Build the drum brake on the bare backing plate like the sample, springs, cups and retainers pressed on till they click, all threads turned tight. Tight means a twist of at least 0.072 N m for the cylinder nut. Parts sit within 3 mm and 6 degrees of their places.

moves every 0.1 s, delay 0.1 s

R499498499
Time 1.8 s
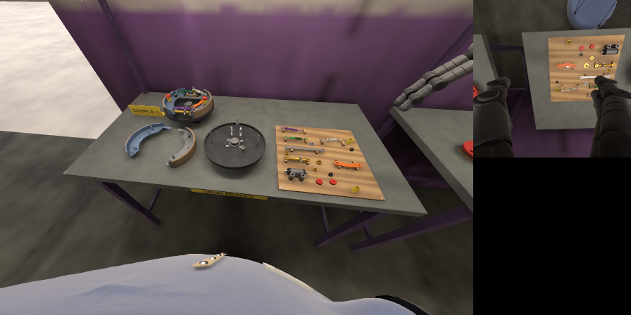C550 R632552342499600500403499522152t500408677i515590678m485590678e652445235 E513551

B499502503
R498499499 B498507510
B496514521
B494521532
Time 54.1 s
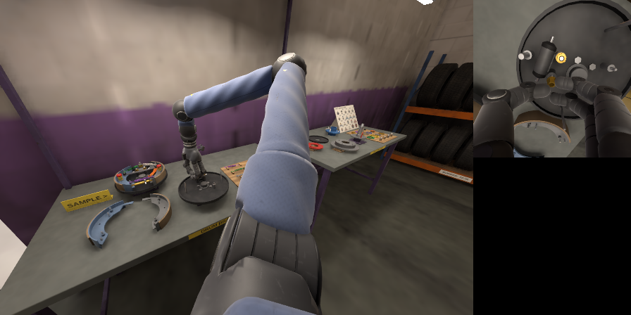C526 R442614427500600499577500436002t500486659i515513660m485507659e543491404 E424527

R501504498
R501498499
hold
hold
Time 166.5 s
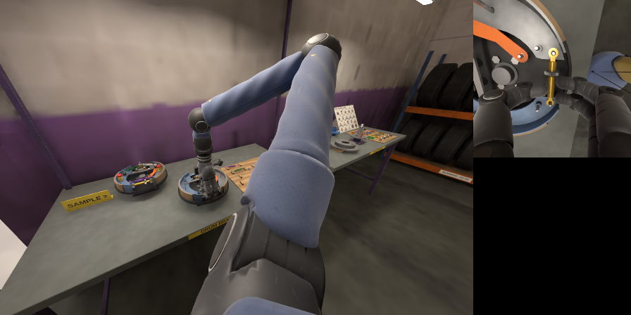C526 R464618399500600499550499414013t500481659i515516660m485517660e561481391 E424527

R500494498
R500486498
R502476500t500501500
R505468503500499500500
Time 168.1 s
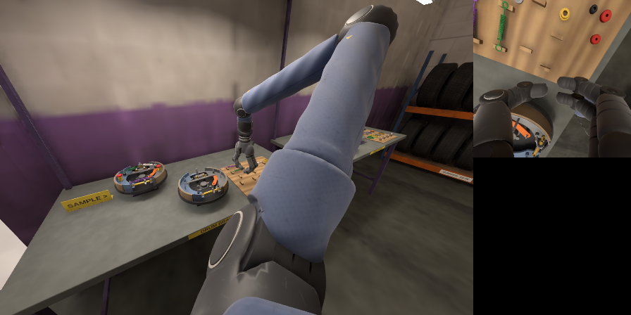C526 R510613441499600498577499436014t500481659i515517660m485518660e578472372 E424527

R541517536501491499500
R539516534501492499500
R534516529501493500500
R526516523501495500500
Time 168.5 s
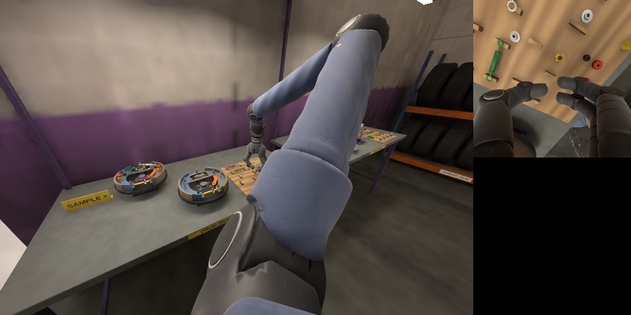C526 R527621457500600498585499447014t500481659i515517660m485518660e577474375 E424527

R518515516
R510514508501499499500
R503511503
R500505500
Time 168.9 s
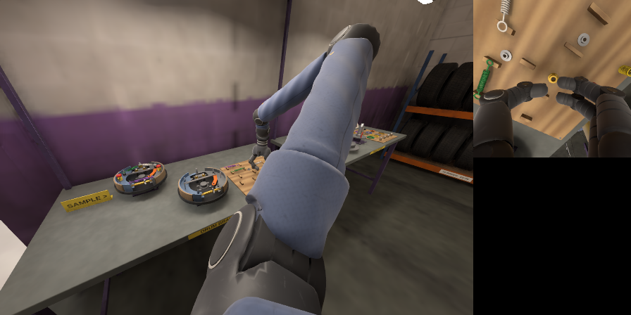C526 R534628463499600498587500450014t500481659i515517660m485518660e577478379 E424527

hold
R500498499501500500500
hold
hold
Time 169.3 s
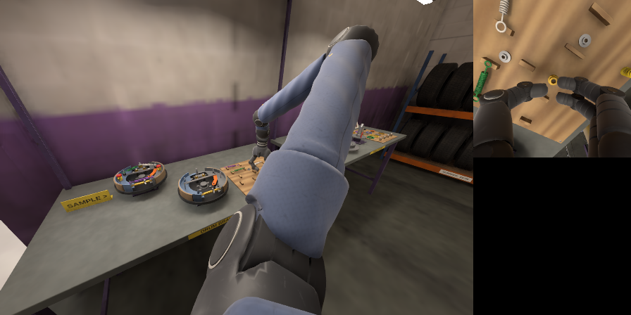C526 R534629463500600499587500450014t500481659i515517660m485518660e577479380 E424527

hold
hold
R499499498
hold
R499498499
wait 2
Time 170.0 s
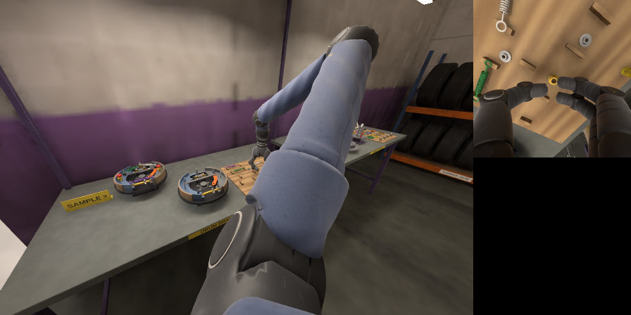C526 R534629463500600499587500450014t500481659i515517660m485518660e577479379 E424527

R500506499t500496500i500504500m500503500
R501513499
R500517499
R499515499
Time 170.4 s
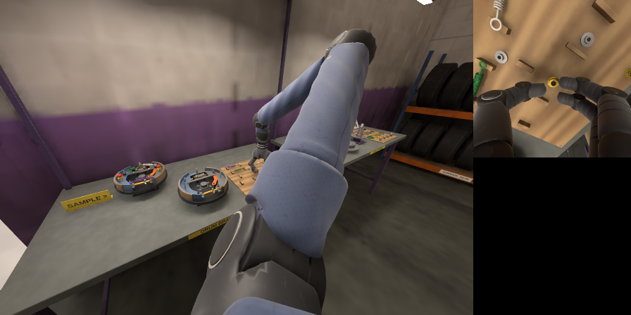C526 R534634463500600499587500450020t500478659i515521660m485520661e576481382 E424527

R499512498
R500508498
R500505499
R500502499
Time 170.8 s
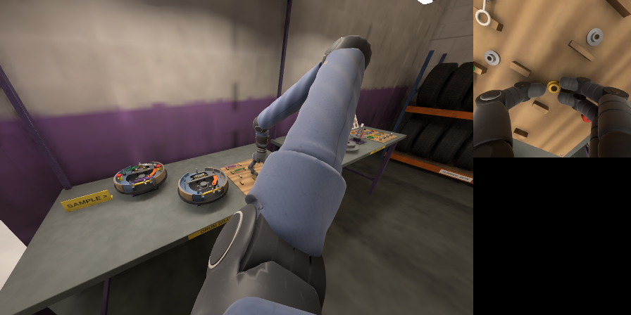C526 R534638463500600499587500450021t500477659i515521660m485521661e576483383 E424527

R500500499e500508505
Re500508505
hold
Rm500501500
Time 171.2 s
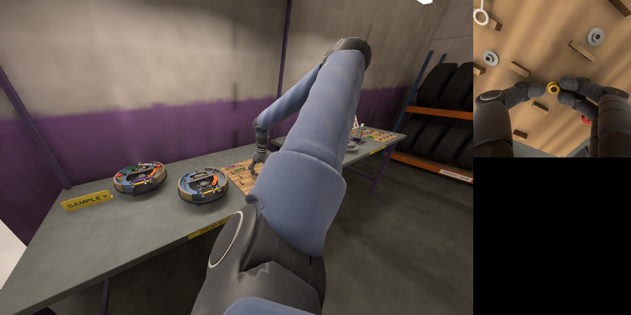C526 R534638463500600499587500450021t500477659i515521660m485521660e577484383 E424527

Rt500506500i500496500m500496500
Ri500495500m500495500
Ri500495500
Rt500503500i500495500m500495500
Rt500500499i500499499m500499499
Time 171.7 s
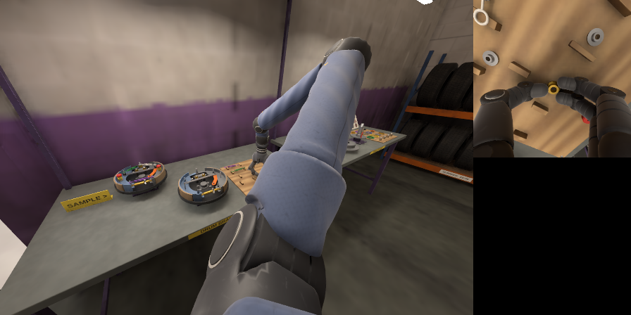C526 R534638463500600499587500450013t500482659i515517661m485517661e577484383 E424527

Rt500502498i500498498m500498498
Ri500498498m500498498
Rt500503498i500497499m500497499
hold
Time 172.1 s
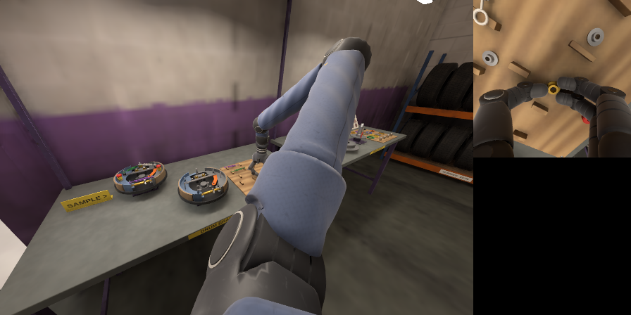C526 R534638463500600499587500450013t500482658i515518660m485517660e577484383 E424527

hold
R500490499
R499480499
R494471498
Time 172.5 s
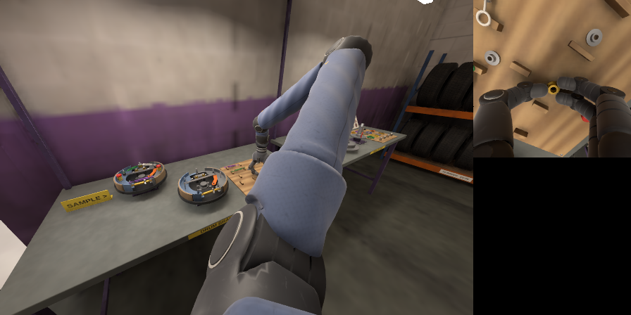C526 R534636463500600499587500450013t500482658i515517660m485517660e577484383 E424527

R486468496
R470470493
R456475491500501500500e488498507
R447478490e485501511
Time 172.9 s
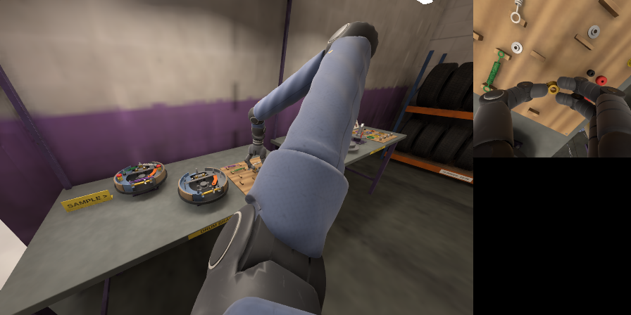C526 R523623461500600500586500450013t500482658i515517660m485517660e574477380 E424527

R444478489499502500500e483502513
R444476489
R445476489500502501500
R444478488
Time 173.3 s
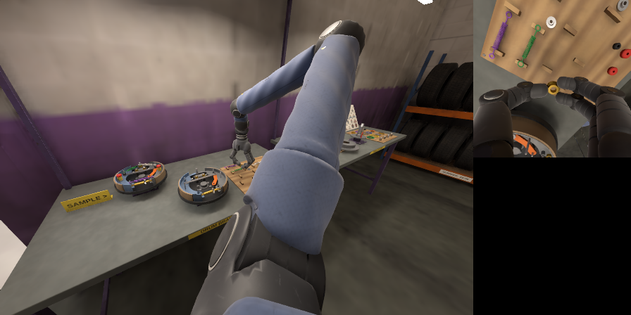C526 R502614457500600499585499448013t500482658i515517660m485517660e569476382 E424527

R444479488500502500500
R443483488
R442487488499502501500
R442493488
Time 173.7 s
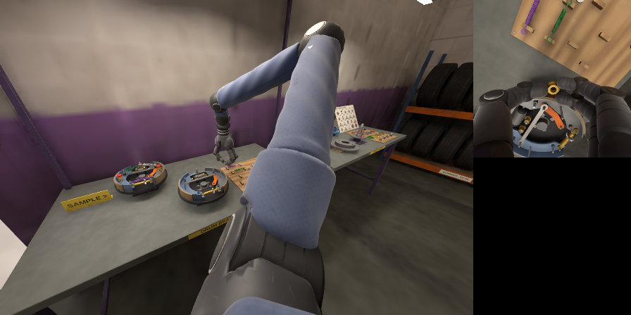C526 R475606451500600499584499445013t500482658i515517660m485517660e556476389 E424527

R442496488500501501500
R445498488500501501500
R450499488500501501500
R458500490500501501500
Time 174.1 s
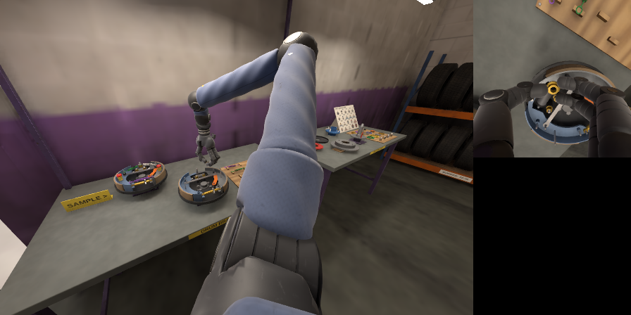C526 R453605447500600499583499444013t500482658i515517660m485517660e546479396 E424527

R466503492
R478507495
R488510496
R496506497
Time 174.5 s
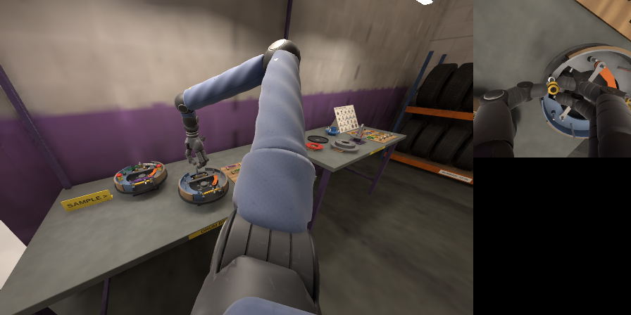C526 R440609444500600499582499443013t500482658i515517660m485517660e535484402 E424527

hold
hold
hold
hold
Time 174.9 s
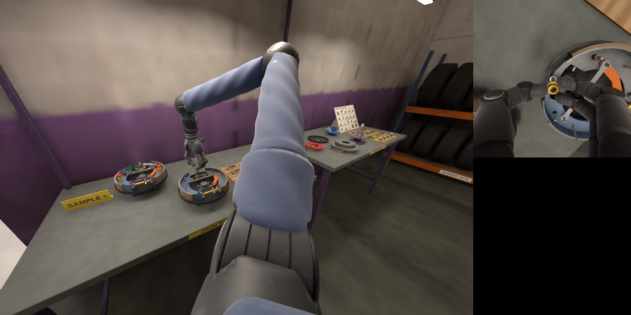C526 R440609444500600499582500443013t500482658i515517660m485517660e535484402 E424527

hold
hold
R502498499
hold
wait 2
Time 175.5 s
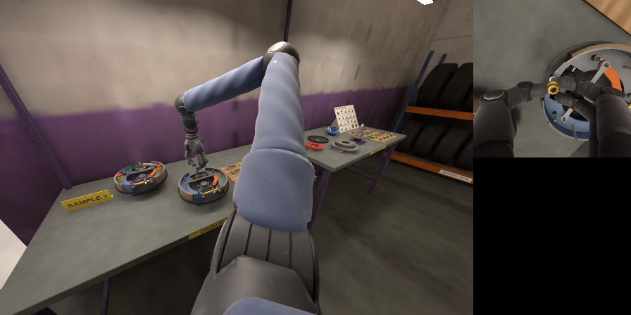C526 R440609444500600499582500443013t500482658i515517660m485517660e535484402 E424527

R501499499
R501500499
R501501499
R501502498
R500503498
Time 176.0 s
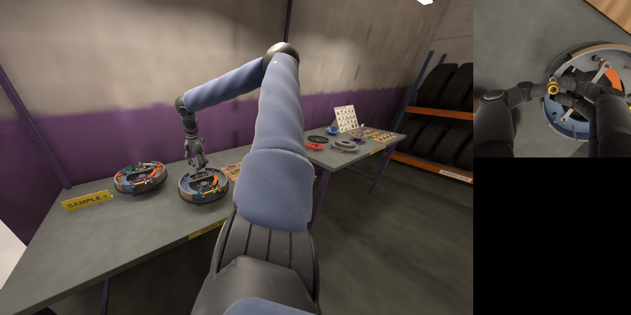C526 R440610444500600499582500443013t500482658i515517660m485517660e535485402 E424527

R500504499
R501504499
R501503498
R501503498
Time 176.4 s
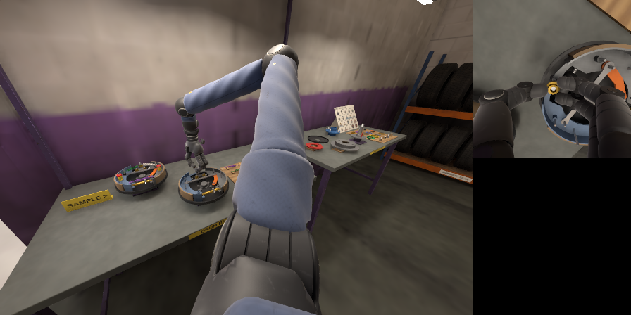C526 R440612444500600499582500443013t500482658i515517660m485517660e535486403 E424527

R501503499
R500504499
R500504499
R501503499
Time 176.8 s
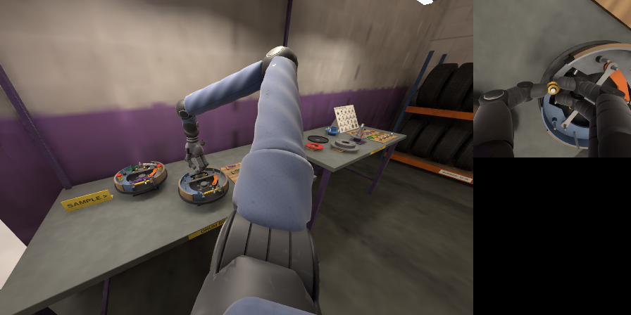C526 R440615444500600499582500443013t500482658i515517660m485517660e535487404 E424527

R501503498
R501503498
R500503499
R500502499
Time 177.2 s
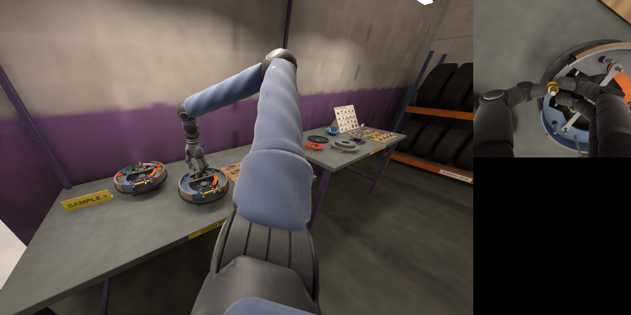C526 R440617444500600499582500443013t500482658i515517660m485517660e535488404 E424527

hold
R501499498
hold
hold
Rt500501500i500498499m500498499
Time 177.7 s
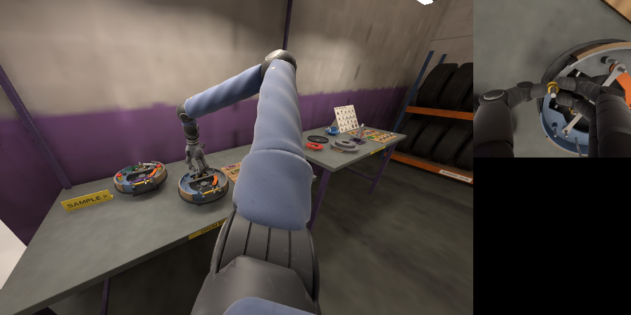C526 R440618444500600499582500443013t500482658i515517660m485517660e534489405 E424527

Rt500501500i500500501m500500501
Rt500498500i500502500m500502500
Rt500497500i500503500m500503500
hold
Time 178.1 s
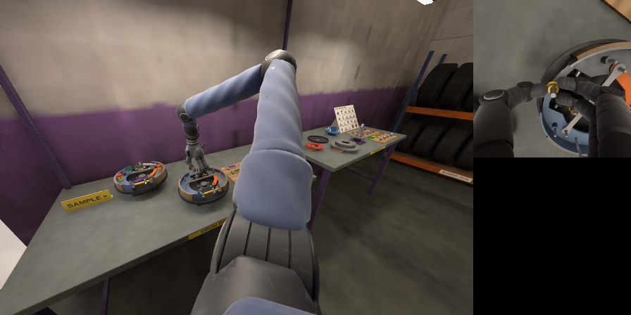C526 R440618444500600499582500443013t500481658i515517661m485517661e534489405 E424527

hold
hold
Rm500501500
R501493499
R501484499m500501500
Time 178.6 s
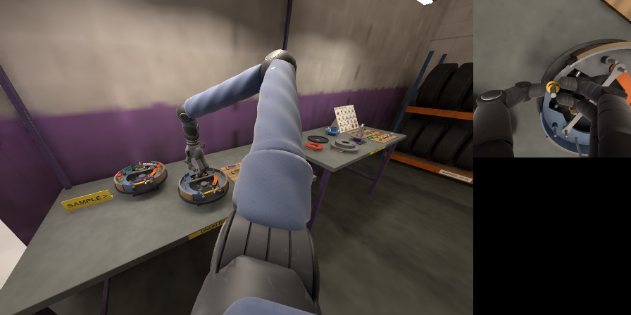C526 R440618444500600499582500443019t500479659i515520660m485519660e534489405 E424527

R502473500
R504465501500501500500
R515468507500502500500
R534479517500505500500
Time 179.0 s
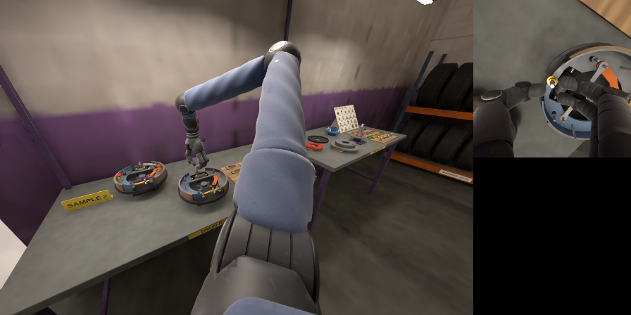C526 R442606445499600499582500442019t500478659i515520660m485520660e536484401 E424527

R548492525500508500500
R554499530500510499500
R554505530500511499500
R553510529500512499500
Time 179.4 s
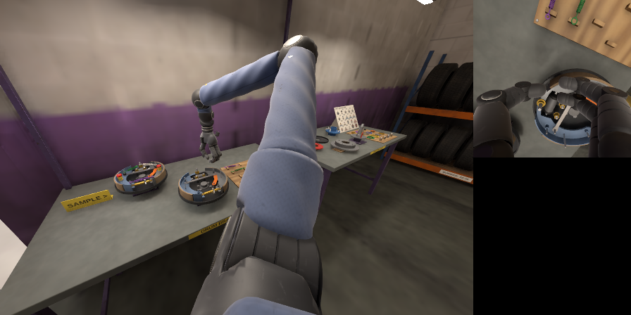C526 R461604457499600499574500433019t500478659i515520660m485520660e546481397 E424527

R553515528501513499500
R552519527501513499500
R550521526501512499500
R547520525501510499500
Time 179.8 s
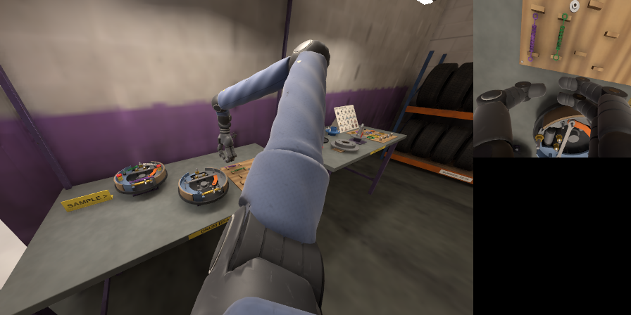C526 R483612469499600499560499420019t500478659i515520660m485520660e555484395 E424527

R540519521501508500500
R532520516501506500500
R522519510
R512517505501502499500
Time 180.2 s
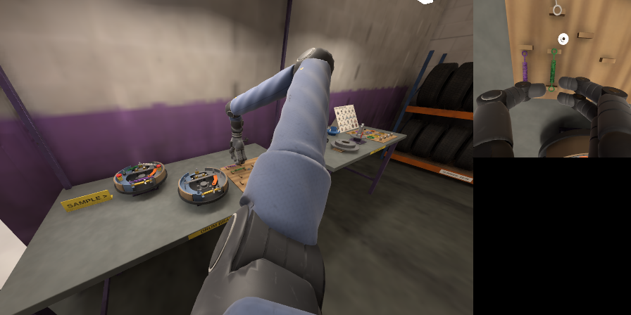C526 R499623479499600499551499414019t500478659i515520660m485520660e560490396 E424527

R504511501
R501504499
hold
hold
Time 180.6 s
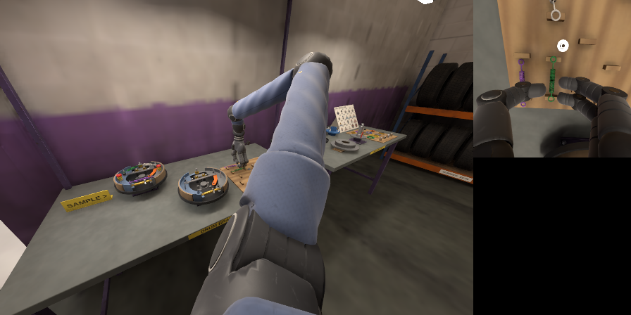C526 R501626479500600499550499413019t500478659i515520660m485520660e560491397 E424527

hold
R500499499
hold
R499499499
hold
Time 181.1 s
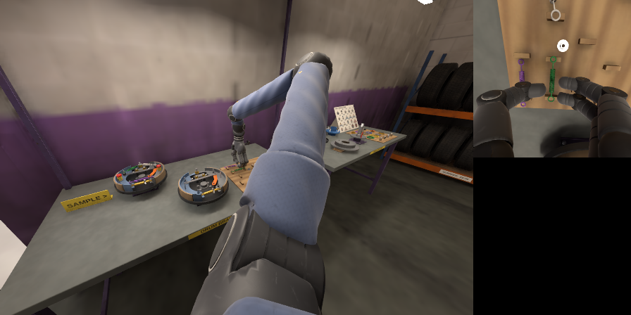C526 R501626479500600499550500413019t500478659i515520660m485520660e560491397 E424527

hold
hold
R500505497
R500512497
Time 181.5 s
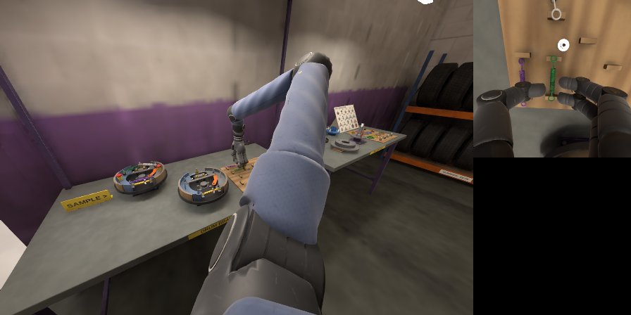C526 R500626479500600499550500413019t500478659i515520660m485520660e560491397 E424527

R500515497
R500513499
R500510499
R501508499
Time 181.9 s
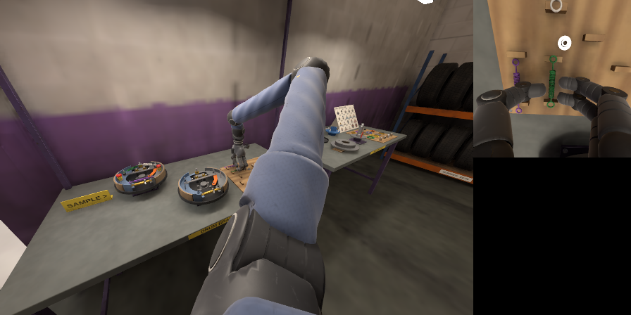C526 R500633479500600499550499413019t500478659i515520660m485520660e560494399 E424527

R501505498
R500502498
hold
hold
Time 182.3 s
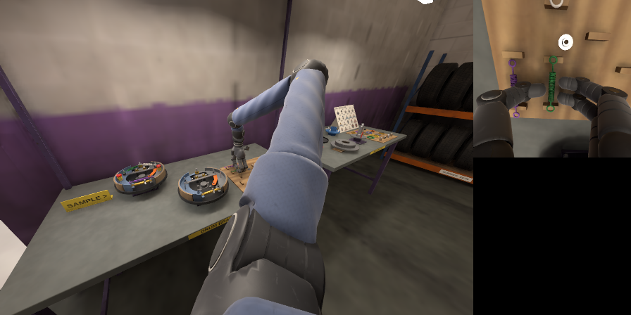C526 R500635479500600499550499413019t500478659i515520660m485520660e560496400 E424527

R501498499
hold
hold
hold
R501498499
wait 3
Rt500505500i500494500m500495500
hold
Rt500505500i500494500m500495500
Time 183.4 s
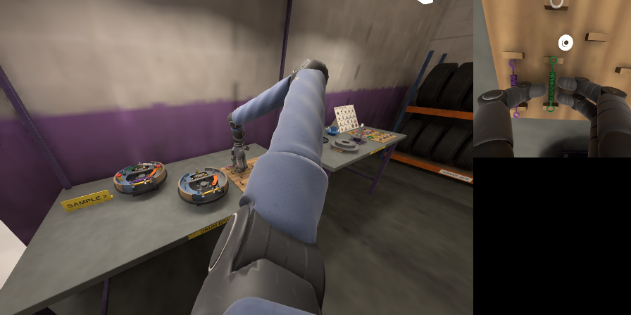C526 R500635479500600499550500413014t500481659i515517661m485518660e560496400 E424527

Rt500504500i500494500m500495500
Ri500494500m500495500
Rt500503500i500494500m500495500
Rt500500499i500499499m500499499
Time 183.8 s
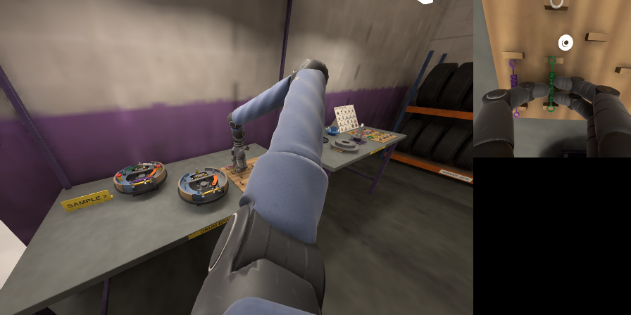C526 R500635479500600499550500413005t500484659i515511662m485512661e560496400 E424527

Rt500502497i500498497m500499498
Rt500504497i500497497m500498498
R501498499t500505497
Ri500496498m500497499
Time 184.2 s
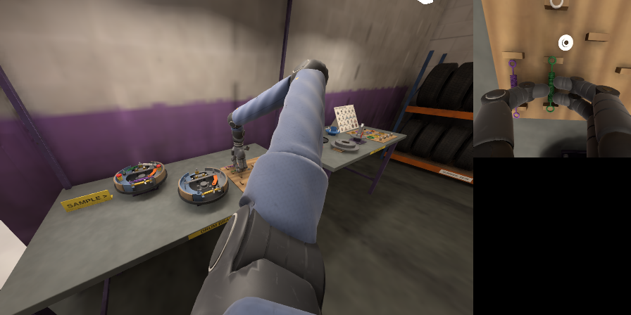C526 R500635479500600499550499413005t500484658i515511660m485512660e560496400 E424527

hold
hold
R500489498
R498479497500501500500
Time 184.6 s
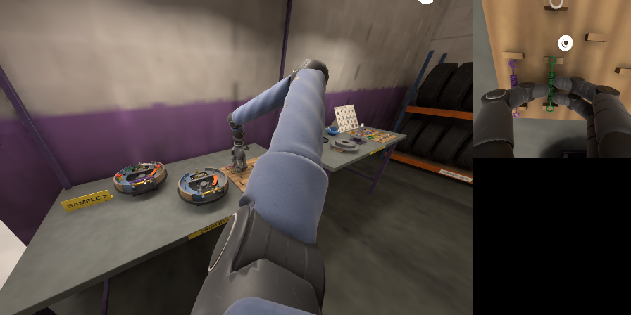C526 R500635479500600499550499413004t500484658i515511660m485512660e560496400 E424527

R492471493500507500500
R483469487500516500500
R475469482500525500500
R469472478500532500500
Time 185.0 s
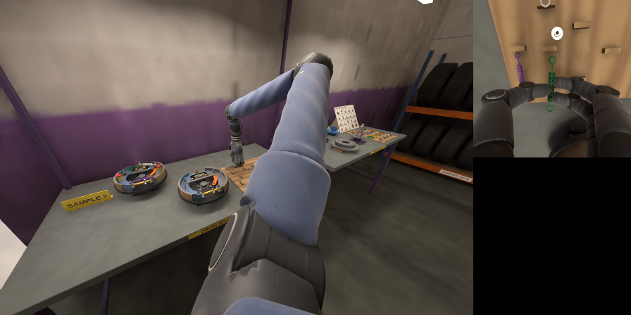C526 R494622474500600500530500405004t500484658i515511660m485512660e561491397 E424527

R468475477500537500500
R469477478500538501500e501516508
R471478479499539501500
R472480480499539500500
